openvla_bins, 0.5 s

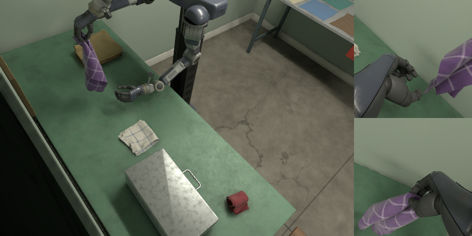R -432 -369 1210, -17 61 77, -87 27 -41, 0, tips 15 49 120, 21 57 125, 4 56 124, -13 52 122, -28 54 109. L -338 -160 1467, -98 -17 8, 17 -69 70, 29, tips 15 -25 124, 21 -69 125, 4 -69 125, -13 -69 122, -28 -72 109. Base. Camera 2041, 10 -59 -80

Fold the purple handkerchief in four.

128 128 128 128 128 128 0 128 128 128 128 128 128 128 128 128 128 128 128 128 128 128 128 128 128 128 128 128 77 128 128 128 128 128 128 128 128 128 128 128 128 128 128 128 128 128 128
